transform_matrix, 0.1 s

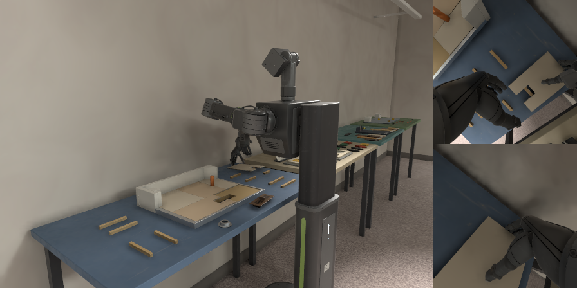R 589 -259 13, -36 8 -93, 93 8 -36, 81, tips 13 -10 103, 17 89 104, 4 92 104, -10 90 102, -24 88 86. L 446 -201 143, 6 -80 -60, 6 -60 80, 62, tips 13 -2 105, 17 -76 105, 3 -77 105, -11 -77 102, -23 -78 91. Base. Camera -727 1200 527, 71 -68 -19, -70 -72 -2
right matrix: -0.048 0.930 -0.363 0.589 0.994 0.081 0.076 -0.259 0.100 -0.357 -0.929 0.013; gripper: 0.081; thumb: 0.013 -0.010 0.103; index: 0.017 0.089 0.104; middle: 0.004 0.092 0.104; ring: -0.010 0.090 0.102; little: -0.024 0.088 0.086
left matrix: 0.996 0.065 0.059 0.446 0.086 -0.599 -0.796 -0.201 -0.016 0.798 -0.602 0.143; gripper: 0.062; thumb: 0.013 -0.002 0.105; index: 0.017 -0.076 0.105; middle: 0.003 -0.077 0.105; ring: -0.011 -0.077 0.102; little: -0.023 -0.078 0.091
base: 0.000 0.000 0.000

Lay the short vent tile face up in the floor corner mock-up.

right matrix: -0.045 0.925 -0.378 0.568 0.994 0.080 0.077 -0.261 0.102 -0.372 -0.923 0.011; thumb: 0.013 -0.011 0.103; middle: 0.004 0.088 0.106
left index: 0.017 -0.076 0.106; middle: 0.003 -0.076 0.105; little: -0.024 -0.078 0.090
